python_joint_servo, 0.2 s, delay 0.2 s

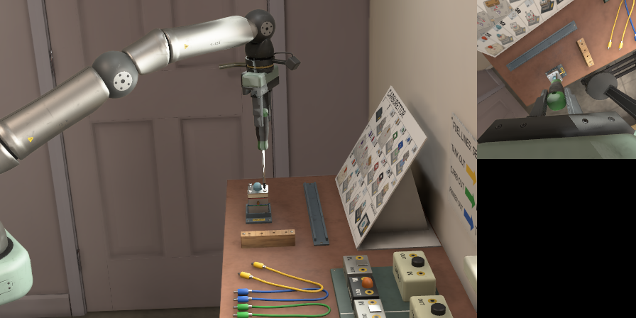R joints 8 59 7 29 -6 92 -124, 740 -75 260, 0 0 -100, -87 -50 0, 33. Torso joints 579. Base. Camera -308 -1557 845, 51 78 -35, 82 -56 -5
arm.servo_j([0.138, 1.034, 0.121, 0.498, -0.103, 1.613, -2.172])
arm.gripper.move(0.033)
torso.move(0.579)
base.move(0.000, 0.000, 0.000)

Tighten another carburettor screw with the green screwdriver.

arm.servo_j([0.118, 1.014, 0.040, 0.561, -0.035, 1.561, -2.170])
arm.gripper.move(0.027)
